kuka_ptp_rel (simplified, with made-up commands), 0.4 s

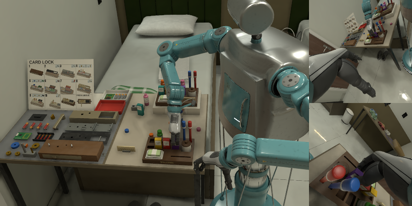R joints 69 47 -99 123 42 -48 25, 362 -103 881, 4 -10 -99, 46 89 -8, 15, tips 15 32 124, 24 61 125, 7 61 125. L joints 65 87 -63 122 107 -56 -34, 376 305 1045, 0 0 -100, -47 88 -1, 96, tips 15 12 123, 21 -106 124, 4 -106 125. Torso joints 360. Base. Camera 727 971 1854, -21 -80 -55, -95 31 -9

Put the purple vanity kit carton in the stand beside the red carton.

R: PTP_REL {A1 -1.37, A2 4.07, A3 -0.50, A4 -2.03, A5 3.13, A6 9.81, A7 -4.37}
R: GRIP(0.5)
L: PTP_REL {A1 -0.01, A2 0.00, A3 -0.01, A4 -0.05, A5 0.04, A6 0.01, A7 -0.07}
